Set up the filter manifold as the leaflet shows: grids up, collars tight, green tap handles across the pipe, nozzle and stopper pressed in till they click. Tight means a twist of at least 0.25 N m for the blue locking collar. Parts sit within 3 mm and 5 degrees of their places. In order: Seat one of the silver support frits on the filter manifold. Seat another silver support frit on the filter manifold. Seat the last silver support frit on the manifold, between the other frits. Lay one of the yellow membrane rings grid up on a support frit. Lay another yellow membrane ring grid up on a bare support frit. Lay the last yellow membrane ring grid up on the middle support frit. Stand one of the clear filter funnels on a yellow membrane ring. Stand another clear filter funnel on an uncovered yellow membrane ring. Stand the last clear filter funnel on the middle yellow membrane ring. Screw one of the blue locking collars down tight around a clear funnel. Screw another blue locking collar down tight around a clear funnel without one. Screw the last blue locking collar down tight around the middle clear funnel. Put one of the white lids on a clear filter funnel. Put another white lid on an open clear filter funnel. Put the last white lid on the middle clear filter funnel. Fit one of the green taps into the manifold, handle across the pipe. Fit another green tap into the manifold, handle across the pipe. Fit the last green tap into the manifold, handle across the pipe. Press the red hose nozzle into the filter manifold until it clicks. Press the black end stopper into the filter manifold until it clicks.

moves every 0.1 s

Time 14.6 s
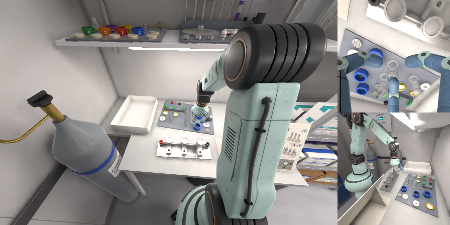C544 R545636367501600499402501519039t500473632i524514632m476514632e541519299

B511480528
B508485521
B505491513
B502496506
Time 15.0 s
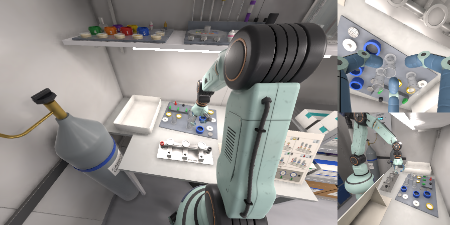C544 R545636367501600499402501519039t500473632i524514632m476514632e541519300

hold
hold
hold
hold
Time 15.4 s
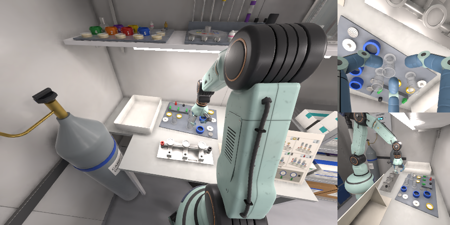C544 R545636367501600499402501519039t500473632i524514632m476514632e541519301

R504500501500501500500
R508500502500503500500
R513504503500511500500
R517510504500520500500
